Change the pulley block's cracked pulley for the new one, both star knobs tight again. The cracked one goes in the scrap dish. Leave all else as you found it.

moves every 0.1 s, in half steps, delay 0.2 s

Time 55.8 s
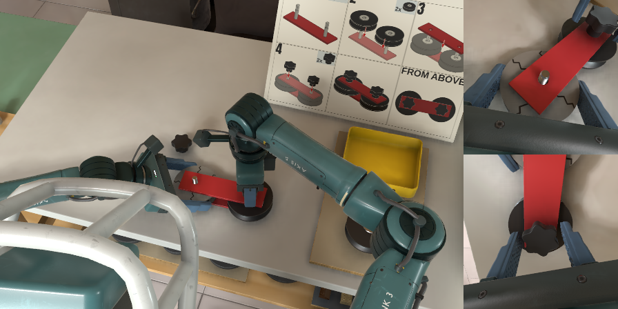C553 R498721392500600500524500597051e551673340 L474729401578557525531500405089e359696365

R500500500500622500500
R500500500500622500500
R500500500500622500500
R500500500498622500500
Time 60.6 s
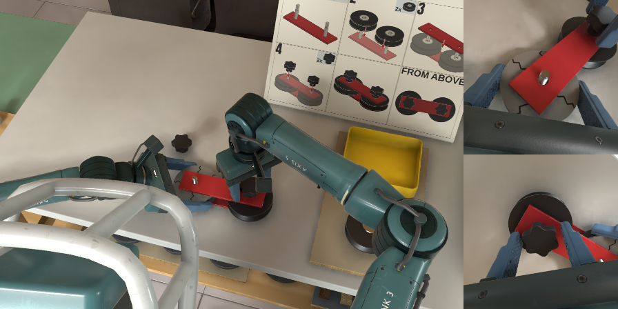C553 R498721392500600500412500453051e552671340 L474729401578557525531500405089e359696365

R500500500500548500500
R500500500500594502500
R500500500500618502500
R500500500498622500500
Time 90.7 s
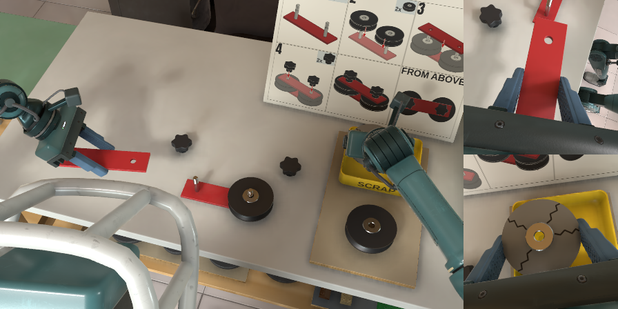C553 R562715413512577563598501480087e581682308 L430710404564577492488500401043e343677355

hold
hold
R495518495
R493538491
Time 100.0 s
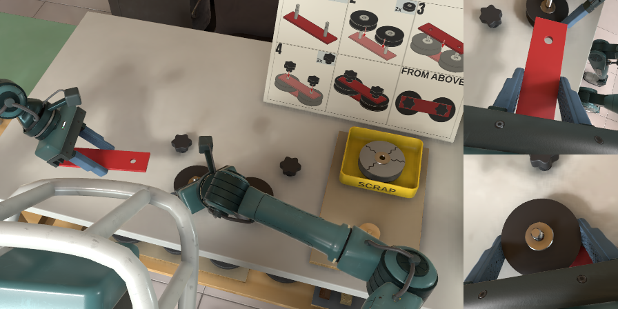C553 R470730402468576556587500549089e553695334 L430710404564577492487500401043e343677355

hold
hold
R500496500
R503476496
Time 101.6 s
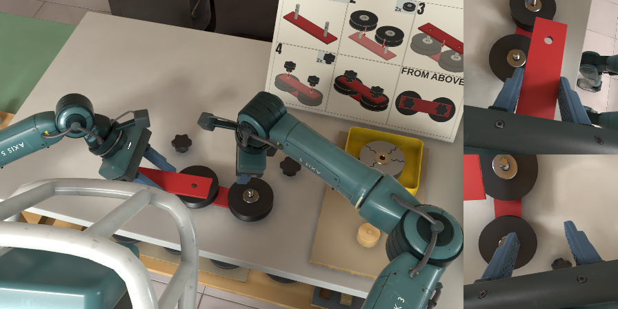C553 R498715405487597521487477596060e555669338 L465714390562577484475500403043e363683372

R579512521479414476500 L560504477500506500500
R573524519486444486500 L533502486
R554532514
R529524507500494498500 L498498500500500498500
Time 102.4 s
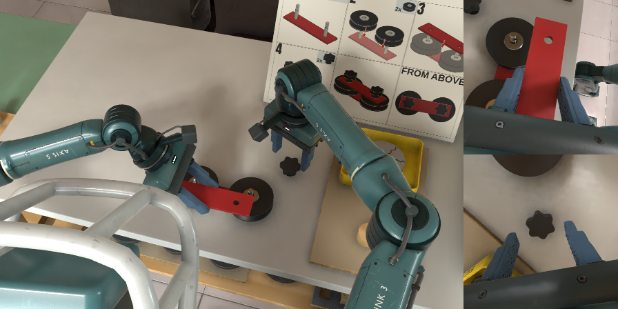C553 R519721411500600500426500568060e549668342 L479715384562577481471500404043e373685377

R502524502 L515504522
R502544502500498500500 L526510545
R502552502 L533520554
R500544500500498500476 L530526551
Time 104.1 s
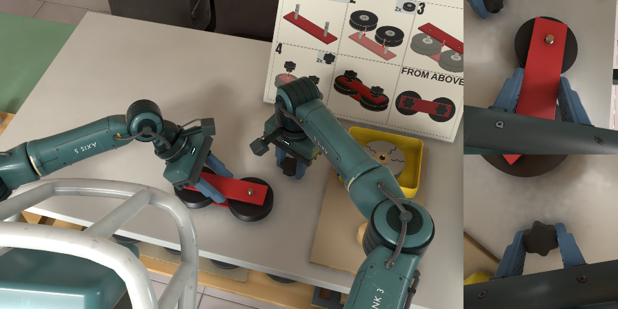C553 R519731411500600500425500567038e549673342 L486725396561577481470500404043e383690379

L498504498500500500500
L496504498
L496506498
L496504498
L500500500
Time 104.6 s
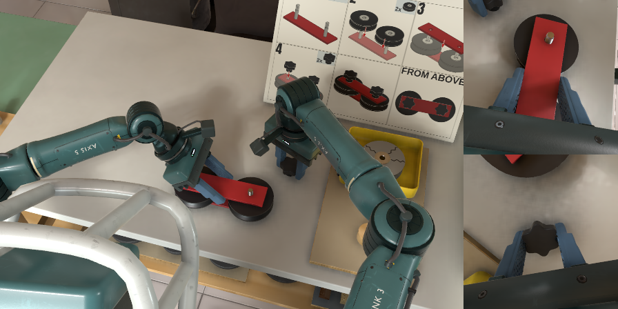C553 R519731411500600500425500567038e549673342 L486726396562576481470500404043e382690379

hold
hold
L502502500500500500524
hold
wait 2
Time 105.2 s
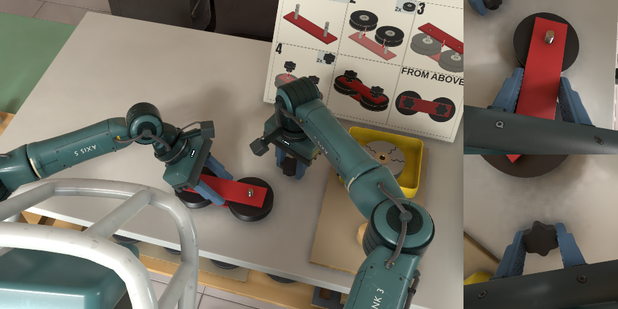C553 R519731411500600500425500567038e549673342 L486727396562576481470500404054e382690379

hold
hold
R500488500 L496486502
R500466500 L488460503e488474503
R495440495500494500500 L470446506502486496500
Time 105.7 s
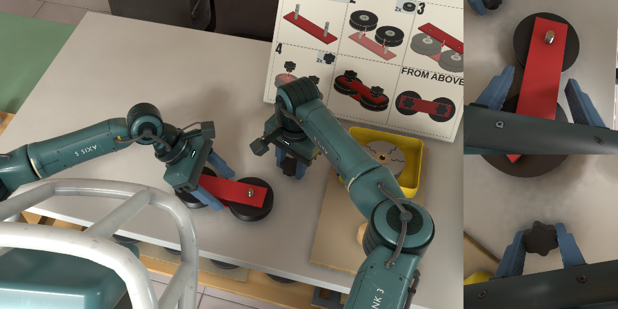C553 R519731411500600500425500567038e549673342 L486727395561577481470500404067e382690379

R487420490500482500500 L447452508503462488500
R471428475500454500500 L429470509501440478540
R448456456500420500500 L424488507501432472540
R435488441500396498500 L434504504500440470540
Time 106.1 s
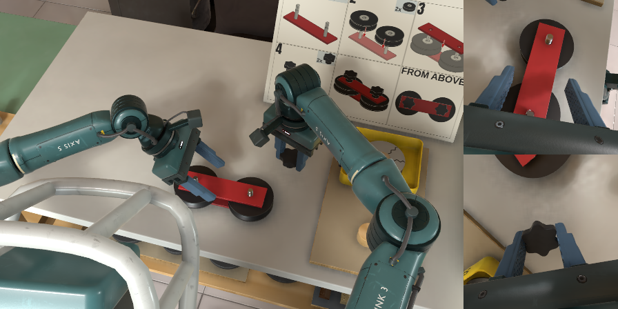C553 R517718409500600500419500559038e550666341 L478717397568573494488502401067e367686374

R428500438500386498500 L448514502499454474532
R433504444498396500500 L466514500498472482500
R446504454498414500500 L486508500499486492500
R464504468498442500500 L498502500500496498500
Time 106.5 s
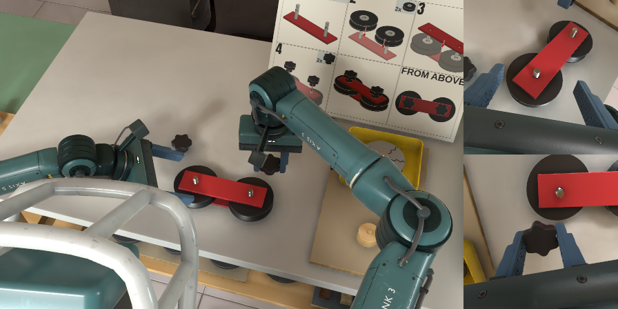C553 R504715398500600501401501490038e552666340 L466718398577559523527501404100e351687361

R482502486500472500500
hold
hold
hold
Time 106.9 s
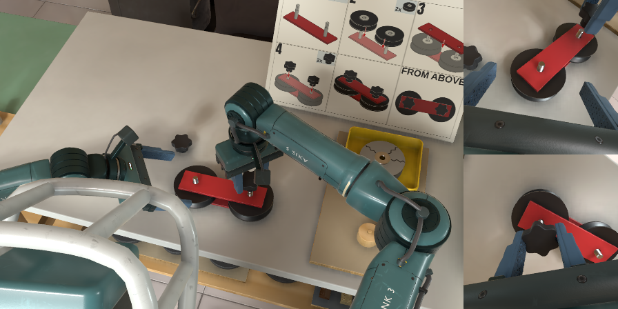C553 R498716392500600500410500456038e552666340 L465719398578557525531500405110e350687361

R502506500 L521528508500500500496
R502512502 L540554513
R502516502 L548560514
R502514500 L538540514500500500475
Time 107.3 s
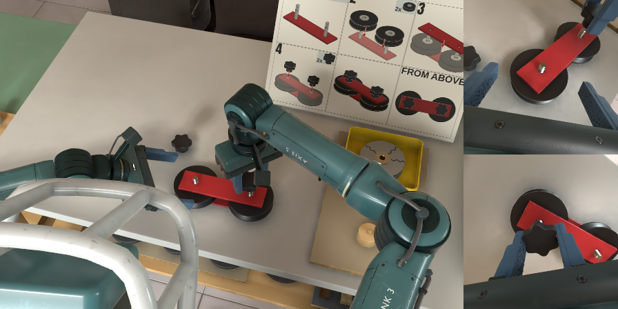C553 R498717392500600500410500456038e552667340 L469724399578557525531500405106e354691363

R500512498 L523520507
R500512500
R500512500 L500502500
R500510500
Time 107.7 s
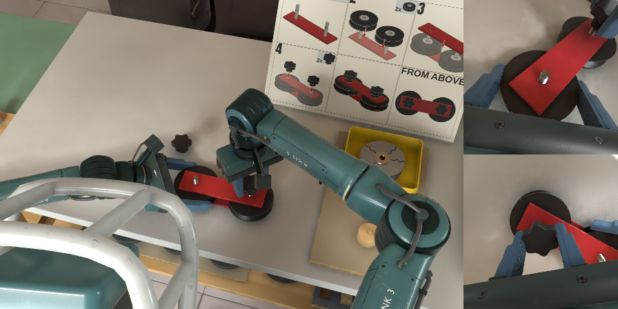C553 R498719392500600500410500456038e552668340 L474729401578557525531500405088e359695365

L498502500500500500491
hold
hold
R500504500500548500500
R500504500500594500500
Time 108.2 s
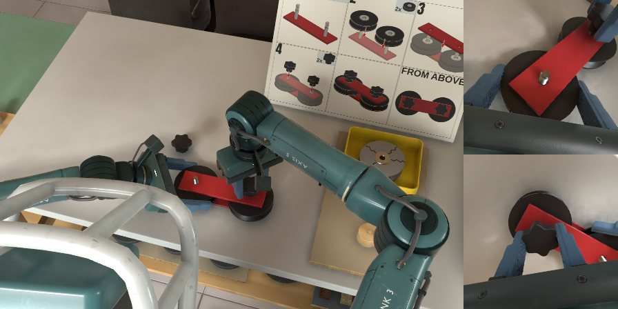C553 R498720392500600500410500456038e552669340 L474729401578557525530500405088e359695365

R500504500500618500500
R500504500500620500500
R500504500500620500500
R500504500500620500500
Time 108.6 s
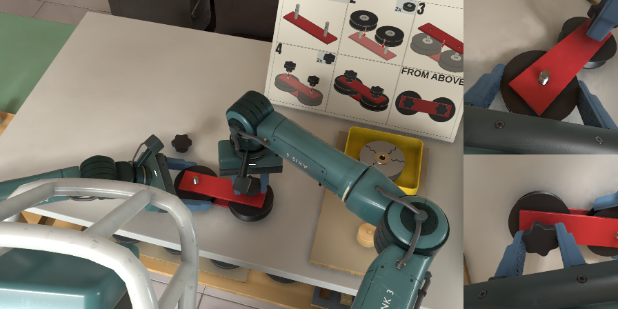C553 R498720392500600500402500518038e552669340 L474729401578557525530500405088e359695365

R500504500500620502500
R498504500500620502500
R498504500498620502500
R498504500498620502500
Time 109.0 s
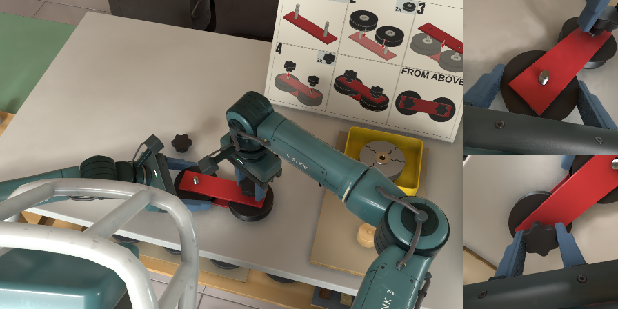C553 R498721392500600500448500586038e552669340 L474729401578557525530500405088e359695365

R498504500500620502500
R498504500500622502500
R498504502500622502500
R498504502500622502500e498496502
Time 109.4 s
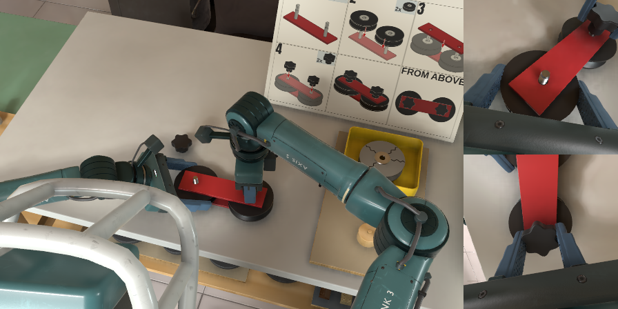C553 R499721392500600500530500595038e552670340 L474729401578557525531500405088e359695365

R498504502500618502500
R498504502500620502500
R498504502500620502500
R498504504500620502500
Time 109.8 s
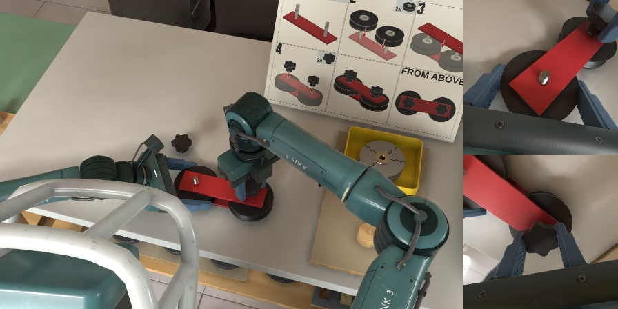C553 R498721392501600500592499540038e552669340 L474729401578557525531500405088e359695365

R498504504500622502500
R500504504502622502500
R500504504502622502500 L500502500
R500504504502620502500
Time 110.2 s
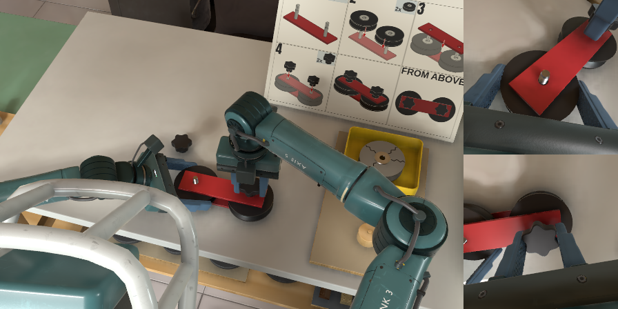C553 R498721392501600499590499457038e551669340 L474729401578557525531500405088e359695365

R500504502502622502500
R500504502502622502500
R500504502502618502500
R502504502502612502500
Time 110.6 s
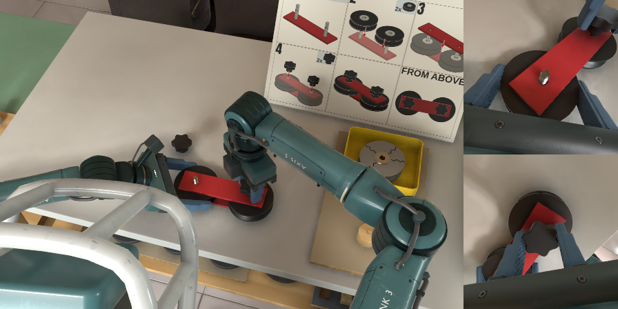C553 R498721392500600499528499404038e551670340 L474729401578557525531500405088e359695365

R502502502502574502500
hold
hold
R502502502502502500500
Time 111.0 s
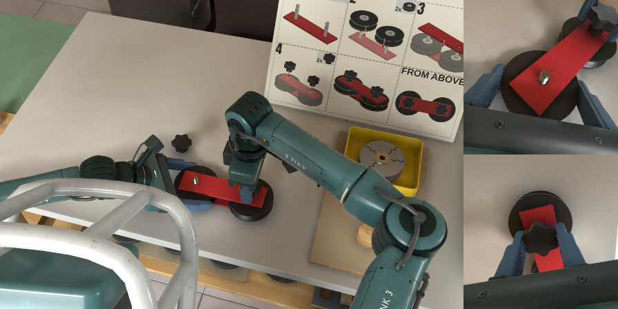C553 R498721392500600499466499406038e552670340 L474729401578557525531500405088e359695365

hold
hold
R502504500502502500513
hold
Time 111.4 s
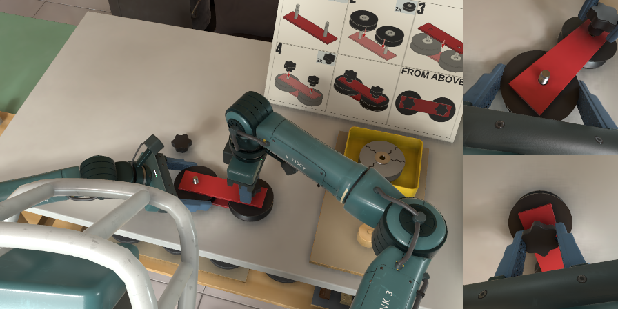C553 R498721392500600499465499406038e552670340 L474729401578557525531500405088e359695365

R500502500
hold
R500498502500492500500
R500500502500450500500
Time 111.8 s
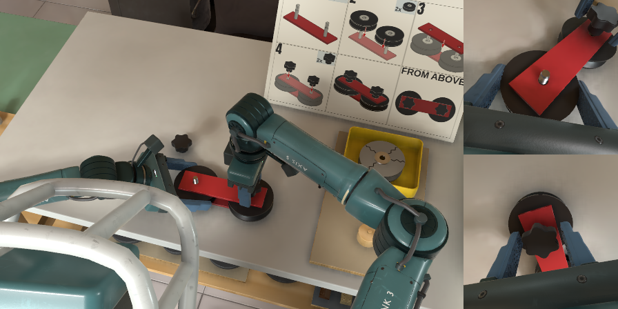C553 R498721392500600500464500407051e552671340 L474729401578557525531500405088e359695365

R500500500500406500500
R500500500500384500500
R500500500500378500500
R500500500502378500500
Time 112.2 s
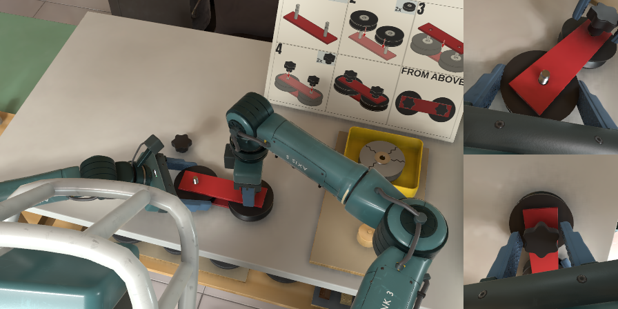C553 R498721392500600500508500400051e552670340 L474729401578557525531500405088e359695365

R500500500502378500500
R500500500502378498500
R500500500500378498500
R500500500500378500500
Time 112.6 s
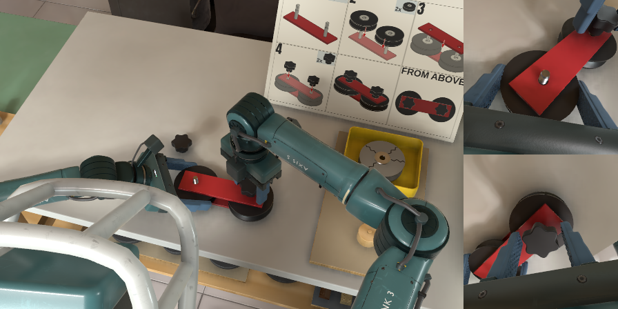C553 R498721392500600500581500442051e552670340 L474729401578557525531500405088e359695365

R500500502500376500500
R500502500502378500500
R500500500502378500500
R500500500500378500500
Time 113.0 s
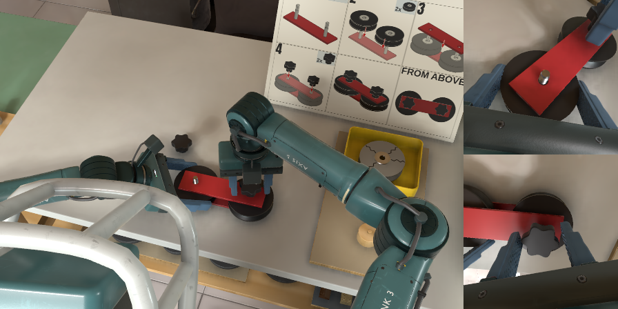C553 R498721392500600500597500525051e552670340 L474729401578557525531500405088e359695365

R500500502500378498500
R500500500502378498500
R500500500502378500500
R500500500500378500500
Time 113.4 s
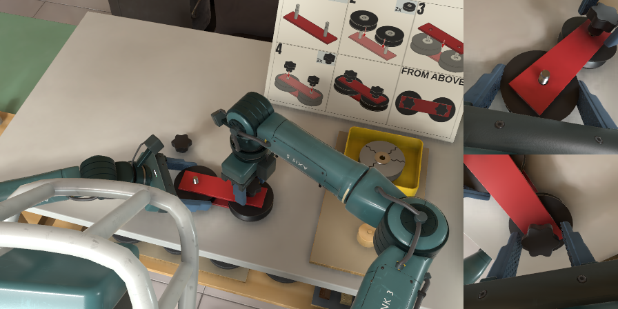C553 R498721392500600500543500590051e552670340 L474729401578557525531500405088e359695365

R500502500500378500500
R500500500500376500500
R500500500500376500500
R500500502502378498500
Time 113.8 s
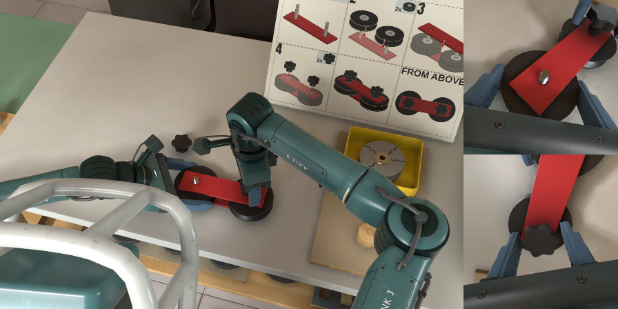C553 R498721392500600500458500591051e552670340 L474729401578557525531500405088e359695365

R500500500502378498500
R500500500500378500500
R500500500500384500483
R500502502500428500500
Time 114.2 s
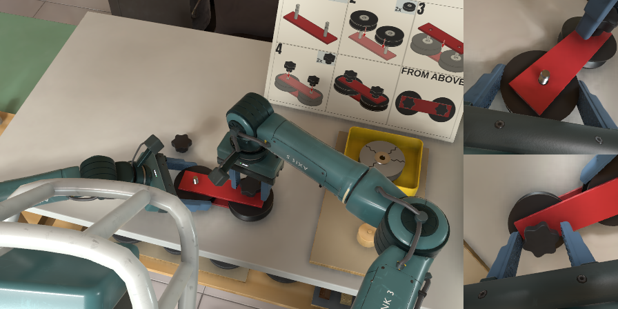C553 R498721392500600500403500525051e552669340 L474729401578557525531500405088e359695365

R500500500500472498500
hold
R500500500500508500500
R500500500500550500495
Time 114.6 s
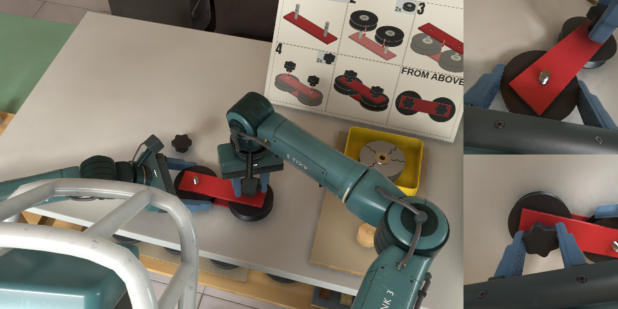C553 R498721392500600500402500482039e552669340 L474729401578557525531500405088e359695365

R500500500500592500500
R500502500500616500500
R500502500498620500500
R500502500498624502500
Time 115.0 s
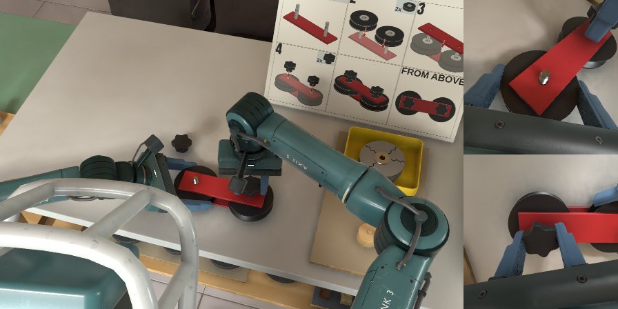C553 R498721392500600500403500525038e552669340 L474729401578557525531500405088e359695365

R500502500500622502500
R500500500500622502500e502494500
R498500500498622502500
R498502500500622502500
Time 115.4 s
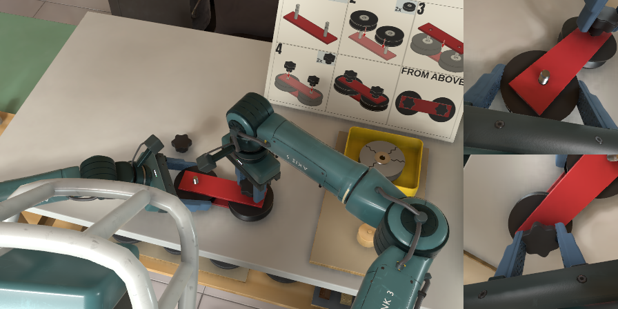C553 R498721392500600500457500590038e552669340 L474729401578557525531500405088e359695365

R498500500500622502500
R498500502498622502500
R498500502500622502500
R498500502500624502500
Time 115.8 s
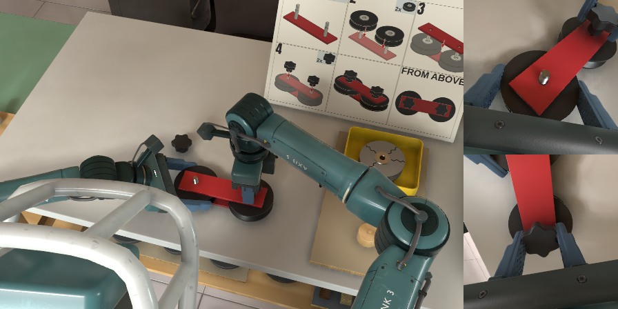C553 R498721392500600500542500591038e552669340 L474729401578557525531500405088e359695365

R498500502500622502500
R498500502500622502500
R500500502500622502500
R500500502500624502500
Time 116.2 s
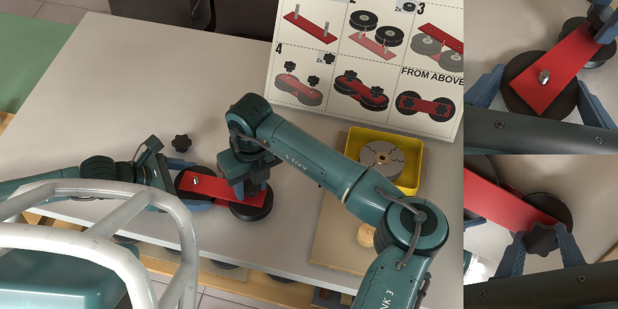C553 R498721392501600500596499527038e552669340 L474729401578557525531500405088e359695365

R500500502500622502500
R500500502500622502500
R500500502500622502500
R500500502500624502500
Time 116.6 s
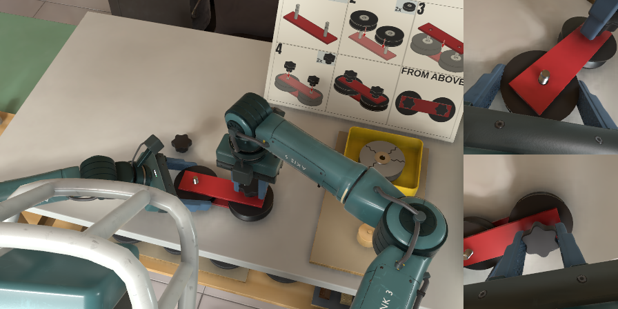C553 R498721392501600499582499443038e551670340 L474729401578557525531500405088e359695365

R500500502502622502500
R500502502502622502500
R500502502500614502500
R500502502500574502500
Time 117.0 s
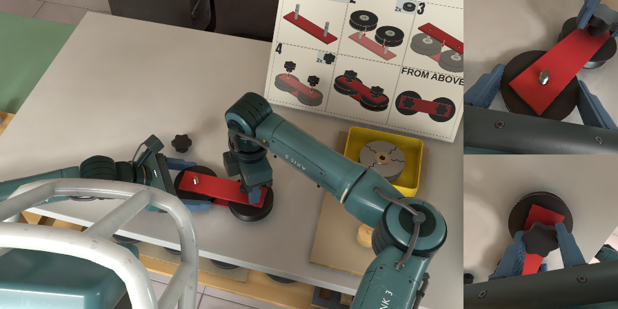C553 R498721392500600499509499400038e552671340 L474729401578557525531500405088e359695365

R500500502500530500500
hold
hold
R500500500502500500513
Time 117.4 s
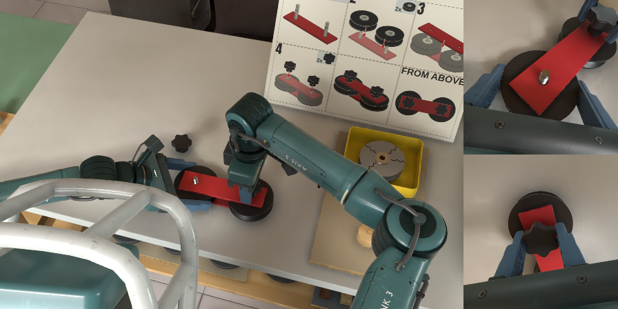C553 R498721392500600499466499406038e552671340 L474729401578557525531500405088e359695365

hold
hold
hold
R502502500498490500500
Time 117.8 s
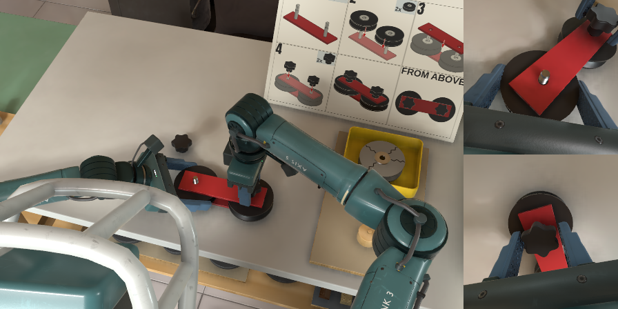C553 R498721392500600500465500406051e552671340 L474729401578557525531500405088e359695365

R502502500500450500500
R500500500500406500500
R500500500500382500500
R500500502500378500500
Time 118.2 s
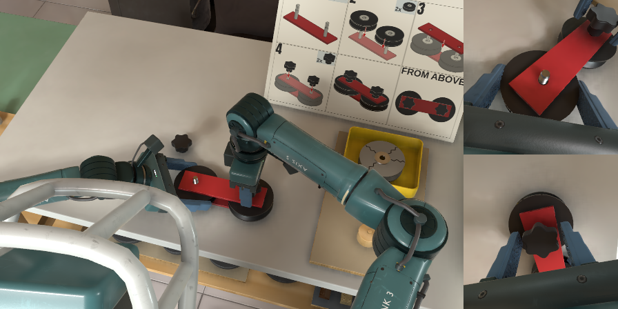C553 R498722392500600500487500401051e552671340 L474729401578557525531500405088e359695365

R500500500502378500500
R498500500502378500500
R500500500502376498500
R500500500500378498500
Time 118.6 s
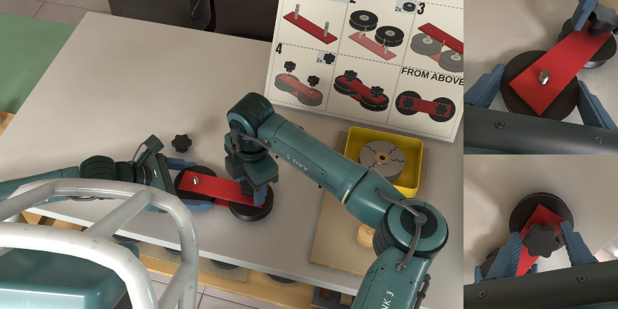C553 R498721392499600500568500427051e552671340 L474729401578557525531500405088e359695365

R500500500500378500500
R500500500500378500500
R500500500502378500500
R500500500502378500500
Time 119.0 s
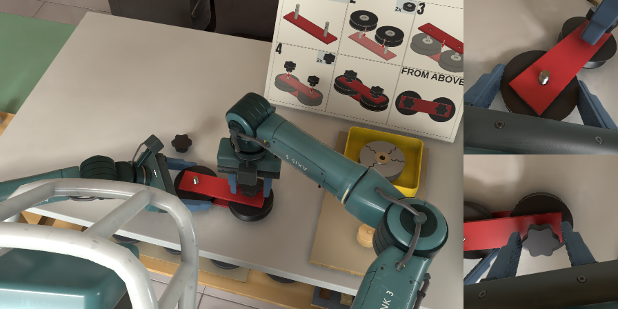C553 R498721392500600500600500506051e552670340 L474729401578557525531500405088e359695365

R500500502500376500500
R500500502500378500500
R500500500502378500500
R500502500502378500500
